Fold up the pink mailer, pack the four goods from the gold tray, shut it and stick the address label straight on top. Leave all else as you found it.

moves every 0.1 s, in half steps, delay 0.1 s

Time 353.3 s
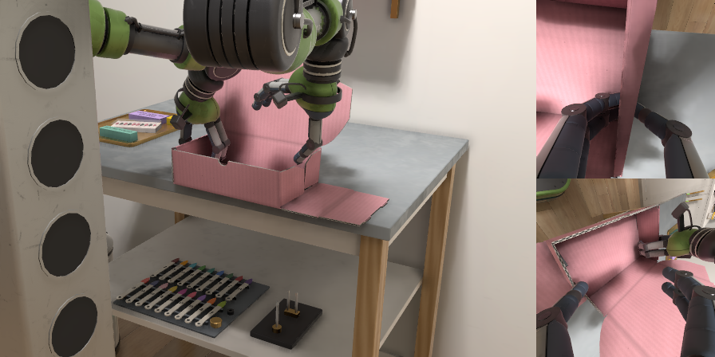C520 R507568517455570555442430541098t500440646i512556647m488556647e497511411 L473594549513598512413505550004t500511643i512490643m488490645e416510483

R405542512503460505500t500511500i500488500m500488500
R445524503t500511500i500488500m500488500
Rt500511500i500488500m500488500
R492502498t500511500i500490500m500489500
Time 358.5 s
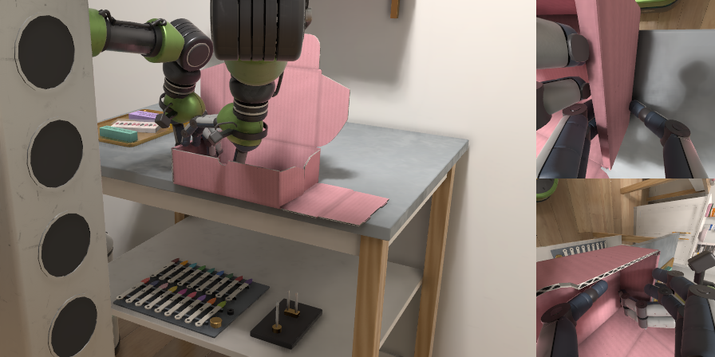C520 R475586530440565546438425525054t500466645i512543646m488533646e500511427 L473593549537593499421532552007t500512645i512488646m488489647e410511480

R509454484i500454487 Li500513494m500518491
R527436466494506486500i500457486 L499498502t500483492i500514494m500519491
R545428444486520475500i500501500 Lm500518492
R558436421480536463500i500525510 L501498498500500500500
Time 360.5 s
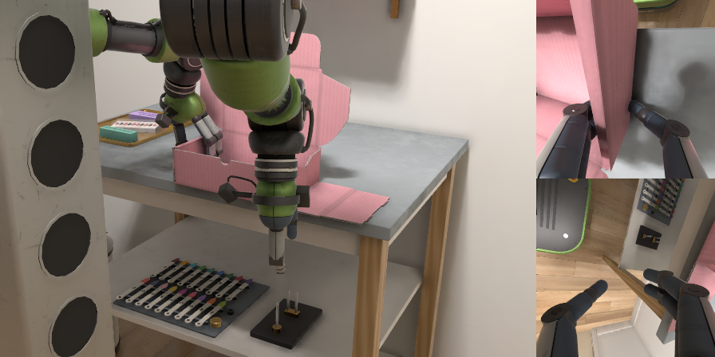C520 R511605467512590542516456589049t500466645i512532646m488533646e495505385 L473593549537593499421532552004t500511644i512489646m488490646e410511480

R525572449498562508500
hold
hold
hold
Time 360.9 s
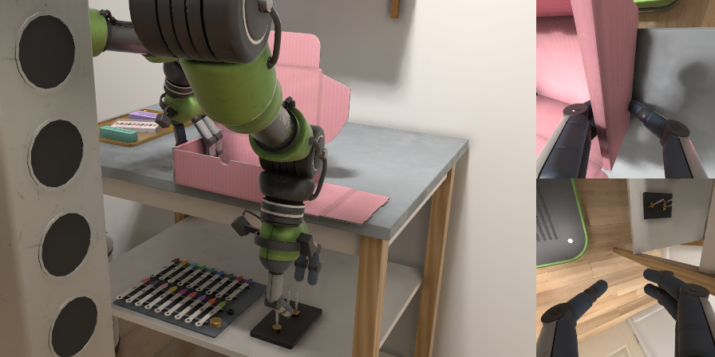C520 R515616459521591536546459579049t500466645i512532646m488533646e489506389 L473593549537593499421532552005t500511645i512489646m488490646e410511480

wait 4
R502498501 L497498497
hold
hold
hold
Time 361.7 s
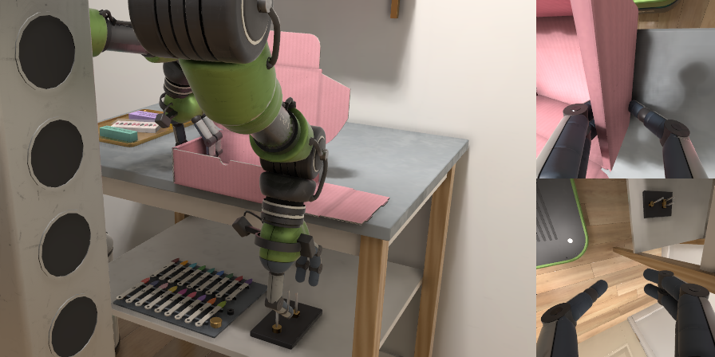C520 R515616459521591535547459578049t500466645i512532646m488533646e489506389 L473593549537593499421532552004t500511645i512489646m488490646e409511480

R498500499t500498500i500502500m500502500 Lt500486494i500513494m500516492
Rt500490500i500510500m500510500 Lt500494498i500506498m500507497
Rt500481500i500519500m500518500 Lt500501500i500499500m500499500
Rt500475500i500525500m500525500 Lt500502500i500498500m500498500
Rt500473500i500523500m500526500 Lt500503500i500497500m500497500
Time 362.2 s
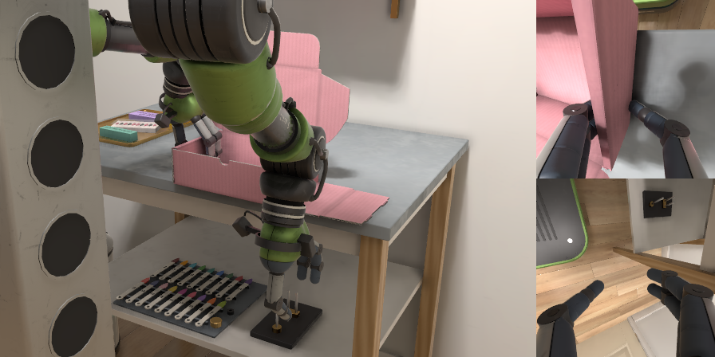C520 R515616459521591535546459578066t500458646i512541647m488541647e489506389 L472593549537593499421532552006t500512645i512489646m488489647e409511480

Rt500477500i500524500m500524500 Lt500503500i500496500m500497500
Rt500475494i500526494m500526494 Lt500510500i500490500m500489500
Rt500472487i500530487m500528487 Lt500518500i500482500m500482499
Rt500470481i500531482m500530482 Lt500521501m500483500
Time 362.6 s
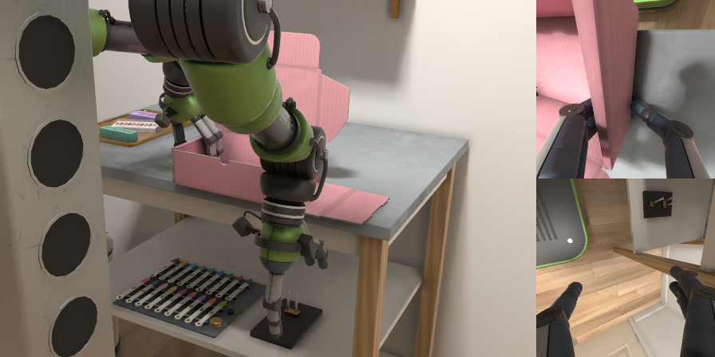C520 R515616459521591535546459578126t500427645i512572646m488572646e489506389 L473593549537593499421532552015t500516645i512484646m488484647e409511480

Rm500522486 Lt500521501
Rt500489491 Lt500519500i500495500
Lt500517501
Lt500516501
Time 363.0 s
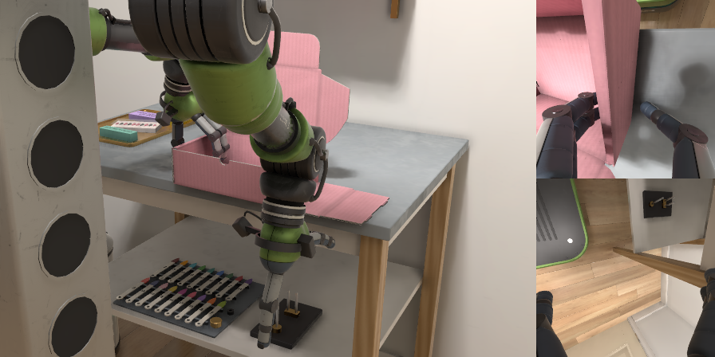C520 R515616459521591535546459578126t500399628i512601630m488601630e489506389 L473592549537593499421532552045t500530644i512468646m488468647e409511480

Rt500497498
Lt500514502
L499508496502498507500t500514502
L505508491508496517500
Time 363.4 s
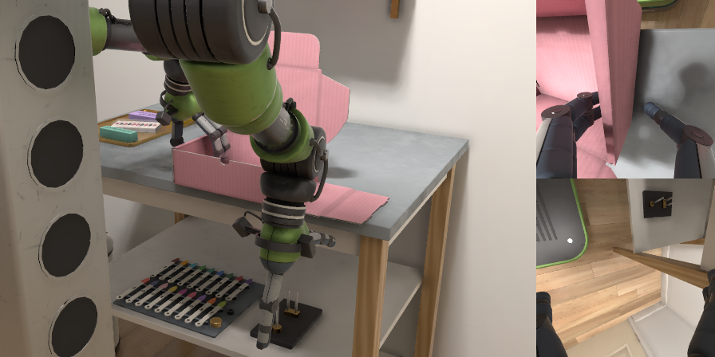C520 R515616459521591536546459578126t500397627i512602629m488602629e489506389 L473592549537593499421532552049t500534644i512468646m488468647e409511480

R503498503500498500500 L513506483515494534500t500513502
R511498505500496500500 L521504477524490547500
R525494528 L521506477526490547500
R538490555 L517510484521492535500t500503501
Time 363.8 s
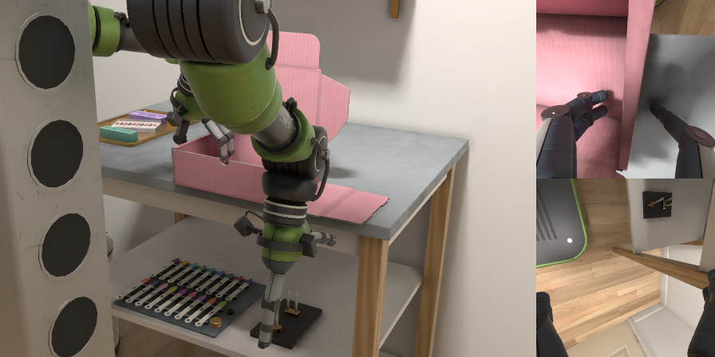C520 R516616460520591536545459579126t500397627i512602629m488602629e488506389 L475593546519598509415512551060t500545646i512468646m488468647e413511482

R539476561 L511512491t500492500
R528462546 L504512495t500489500
R526448524498488499500 L499514498t500490499i500498502
R537440517500474500500 Lt500494499i500496503
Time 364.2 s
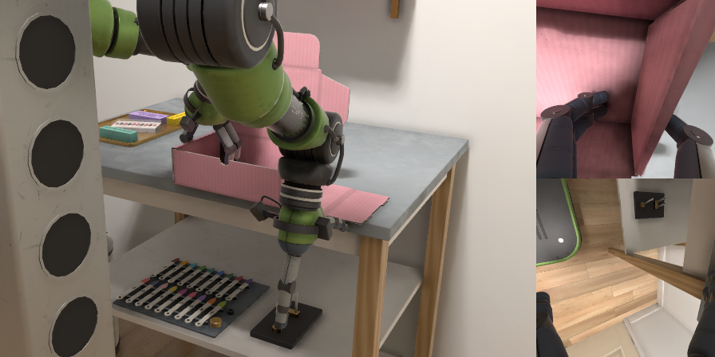C520 R522612468520591536545459579126t500397627i512602629m488602629e489508396 L477593545508598516413499549053t500538646i512470644m488468647e419510484

R542440512500462500500 L496512499
R541444510500460500500 L496512499501500502500i500495503
R537448509500458500500i500503497 Li500494503
R533448509501456498500i500504496 Li500493504
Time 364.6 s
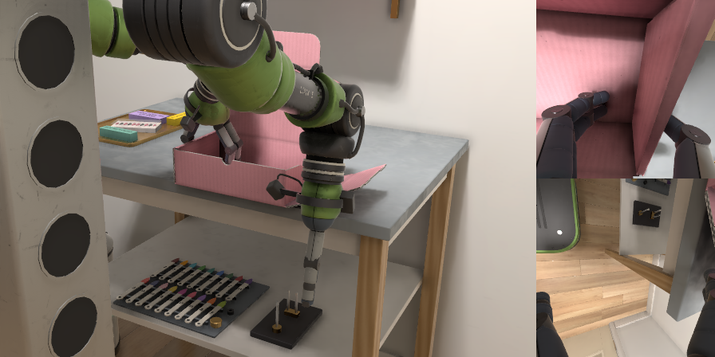C520 R528603470512591539529459587126t500397627i512600631m488602629e486508397 L477593545508598516413499549049t500534645i512470645m488468647e420509484

R530448513501452498500
R526448518501450498500i500505495 Li500492504
R522448525500450500500i500505496 Li500491504
R518450530500450500500i500505496 Li500490504
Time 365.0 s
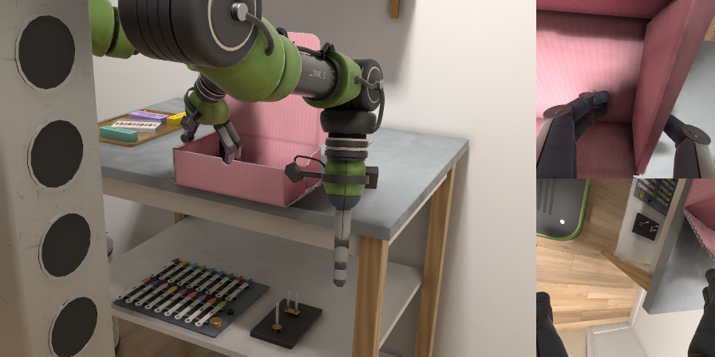C520 R532595472502591541505459591126t500397627i512600630m488602629e485508399 L477593545508598516413499549049t500534645i512470646m488468647e420509484

R511462526500462500500i500505496
R508476517500476500500 Li500489503
Li500488503
R499496502i500502498
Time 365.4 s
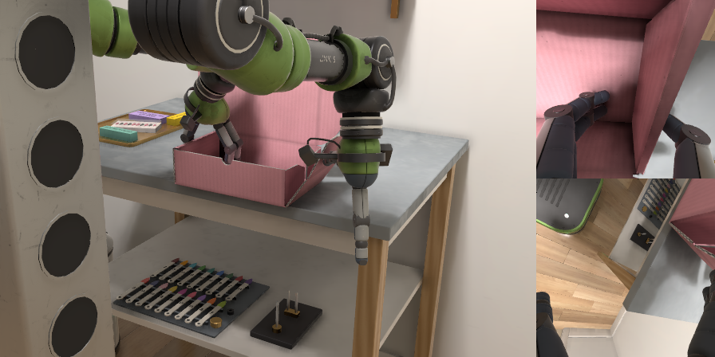C520 R534590476494591541487459590126t500397627i512604627m488602629e486509402 L477593545508598515413499549049t500534645i512470646m488468647e420510484

Ri500501498 Li500487503
Li500486503
R501490511500494500500t500507504i500493504m500493504
R507466540502478501500t500513509i500487508m500487508 Li500485503
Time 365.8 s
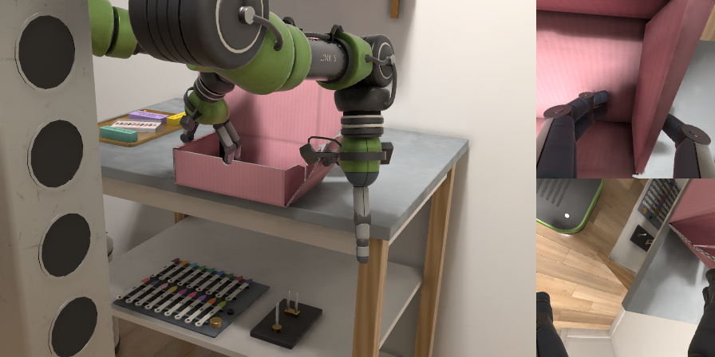C520 R534589476494591541487459590126t500397627i512600630m488601629e487509402 L477593545508598516413499549049t500534645i512470646m488468647e420510484

R512440568504460499500i500487508m500487508
R507430583507450498500t500512508i500488508m500488508 Li500485503
R496434584509448498500t500512509i500489508m500488509 Li500484503
R484442585513448498500t500512508i500490507m500488508
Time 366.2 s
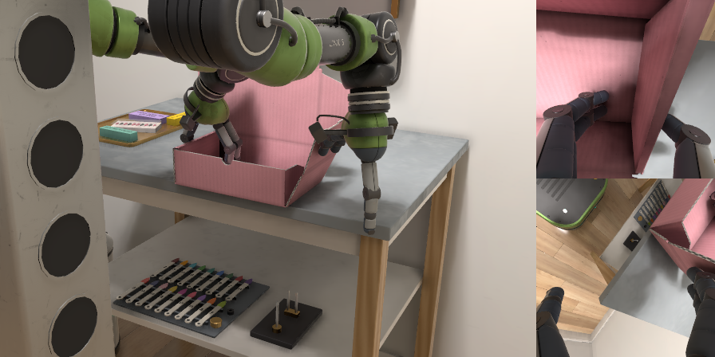C520 R535581485486590541469457585126t500411637i512584640m488587639e490510406 L477593546508598516413499549049t500534645i512469646m488468647e420510484

R477454587515448498500t500512507i500490505m500487507 Li500483503
R475468586518448497500t500514504i500488502m500485504
R479482586520448497500t500513503i500488501m500487502 Li500482503
R480494584519448499500t500511501i500489500m500488501
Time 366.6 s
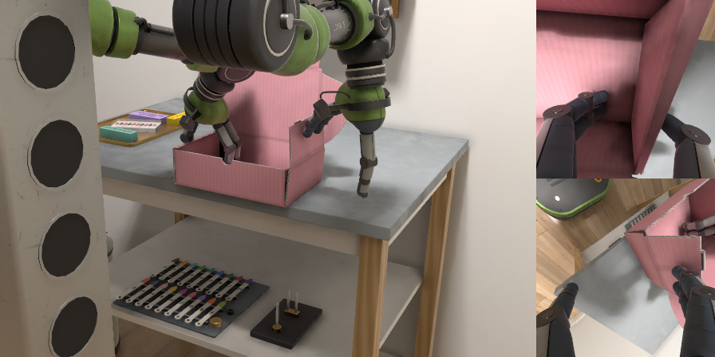C520 R532574499475587542446452569125t500427645i512568647m488570647e495511411 L477593546508598516413499549049t500534645i512469646m488468647e420510484

R481500580519450499500t500512500i500490500m500489500 Li500482503
R478504577516454501500t500511500i500490500m500489500 Li500481503
R476508568516458501500t500511499i500490499m500489499
R475510564516460503500t500511500i500490500m500489500 Li500480503
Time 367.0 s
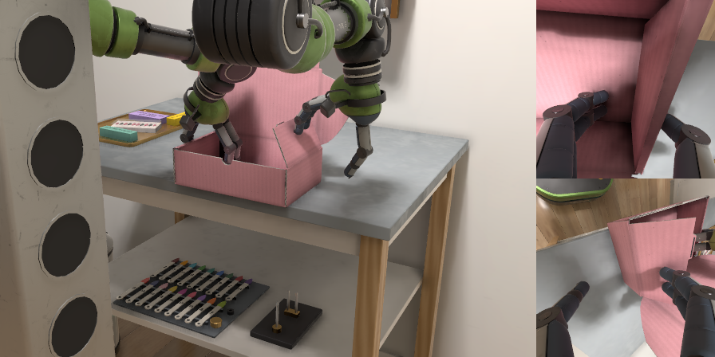C520 R528574511464583542430446547096t500442646i512552647m488556647e499512418 L477593546508598516413499549049t500534645i512469646m488468647e420510484

R473510557514464502500t500511500i500489500m500488500
R472512546508476500500t500512500i500488500m500488500
R471514535t500512500i500488500m500488500 Li500479503
R470516525499496496500t500512500i500495500m500488500
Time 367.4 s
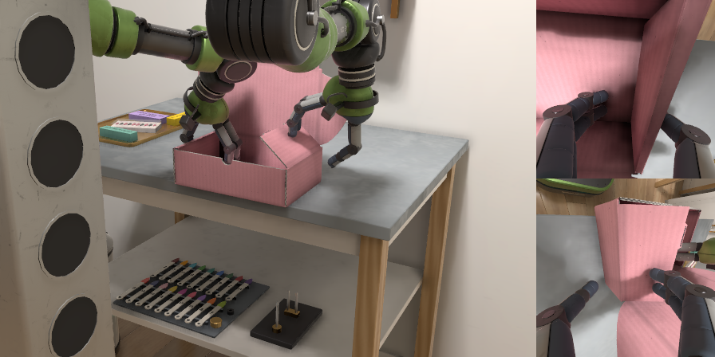C520 R524575520455580540424442529068t500455646i512539646m488543647e502512424 L476593546508598515413499549049t500534645i512469646m488468647e420510484

R475520520t500511500i500495500m500490500 Li500479502
R483522516497502495500t500505500i500496500m500495500 Li500478502
R491524510t500501500i500499501m500499500
R496518505t500506499i500494500m500495499
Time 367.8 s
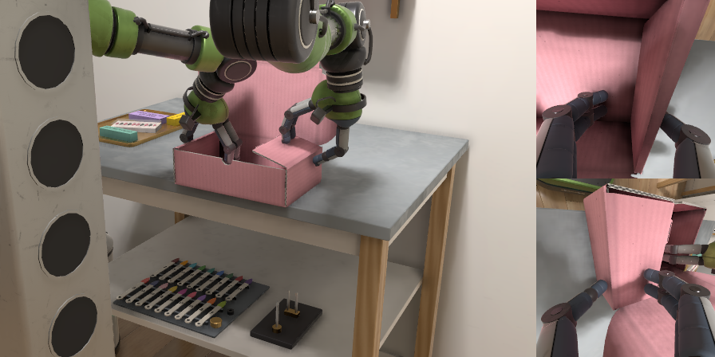C520 R520578523456581539422444529050t500466646i512533646m488533647e502511426 L476593546508598515413499549050t500534645i512468646m488468647e420510484

Rt500511498i500491499m500492499 Li500478502
Rt500506499i500495499m500496499
hold
R498502501 Li500477502
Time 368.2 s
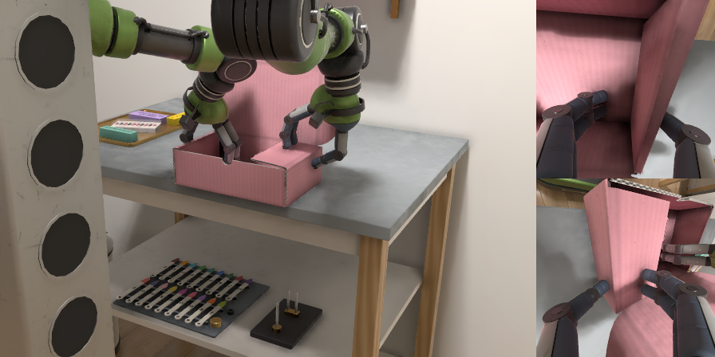C520 R520580523457582539422445530043t500469645i512530646m488527646e502511427 L476593546508598515413499549050t500534645i512468646m488468647e419510484

Lt500501500i500476502m500498500
R496514501495502488500 L499500496t500502500i500474501
R494530500487506473500 L499476496m500498500
R494546500478508460500 L498446491t500501500i500475501
R493554502476510453500t500504500i500495500m500498500 L494414486i500496500
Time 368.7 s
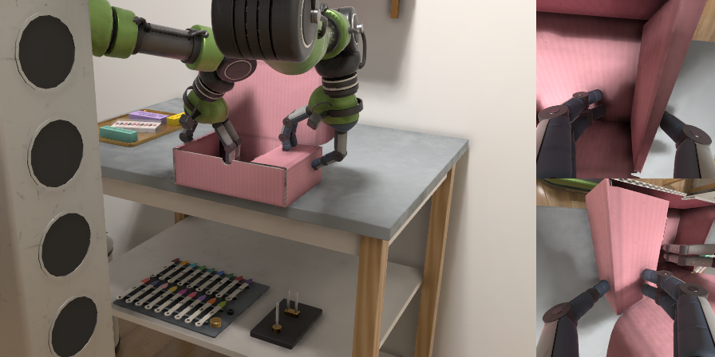C520 R520582524461584537420449532042t500470645i512530646m488528646e502511427 L476592545508599515413499549059t500536645i512453648m488466647e419510484

R495550503476510453500i500495500m500497500 L490410483499500498500i500516499
R496546499477508456500 L489422482494498492500i500520499
R500534500480508461500t500503499i500494499m500497500 L492442483489498486500i500516499
R502524499481506465500t500504499m500497500 L501454482487498482500i500508499
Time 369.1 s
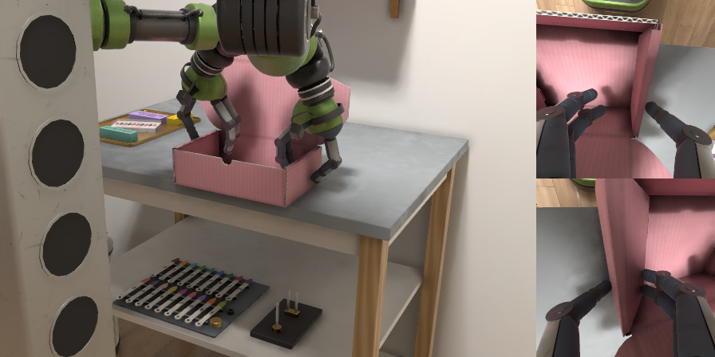C520 R520590524485595527413474541037t500473645i512528646m488526646e502511433 L476580543508598515413500549058t500536645i512457647m488466647e414511480

R504514499487504473500t500504499i500494500m500496500 L514466475484502477500
R503508497491502481500t500505500i500494500m500496500 L526476468479508471500
R504504495t500505499i500494499m500495499 L535492458478512462500
R504502495497502495500t500506499i500493499m500495499 L542506450474516455500
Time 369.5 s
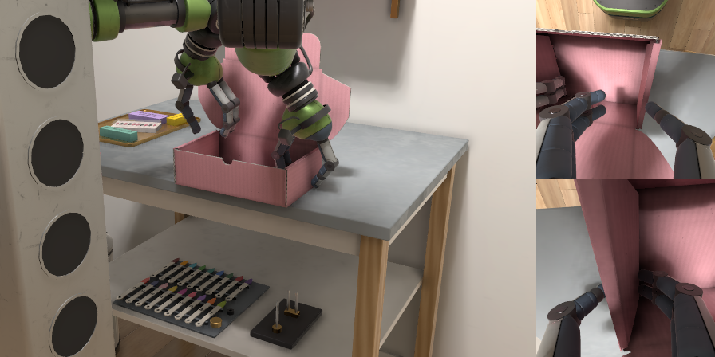C520 R521593524501598519411493545030t500477644i512524646m488523646e501510439 L477574540520598507414514548054t500536645i512465647m488466647e410511478

R506500495t500507499i500492499m500494499 L544518442471514448500
R506500495t500507498i500492499m500494499 L541524439469512443500
R507500496t500508498i500491498m500493499 L541524437465508440500
Rt500510497i500490497m500492498 L540518434463504439500
